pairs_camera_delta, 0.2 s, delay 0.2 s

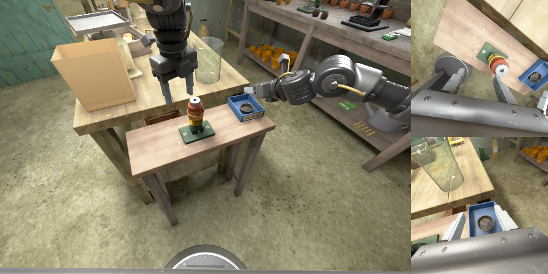R 196 -190 644, -28 -27 92, 94 -25 22, 66. L -76 -121 484, 0 65 76, 73 -52 44, 65. Camera 500, 0 -66 -76

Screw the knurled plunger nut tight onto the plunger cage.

R: position x=+0 y=+0 z=+0 | L: position x=-32 y=+25 z=-25 rotation rx=-0.4 ry=-6.9 rz=-8.1
